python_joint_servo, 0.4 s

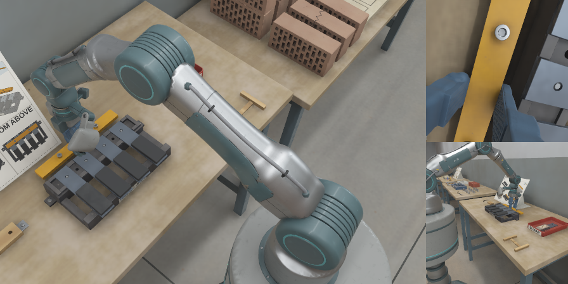R joints 2 57 76 1 54 -86, 668 -24 36, -12 1 -99, -98 12 13, 32. Torso joints 252. Base. Camera 64 423 1093, 24 -51 -83, -85 -52 6
arm.servo_j([0.041, 1.002, 1.321, 0.012, 0.938, -1.496])
arm.gripper.move(0.032)
torso.move(0.252)
base.move(0.000, 0.000, 0.000)

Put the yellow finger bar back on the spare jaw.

arm.servo_j([0.038, 0.863, 1.447, 0.012, 0.948, -1.492])
arm.gripper.move(0.001)
base.move(0.000, 0.000, -0.001)
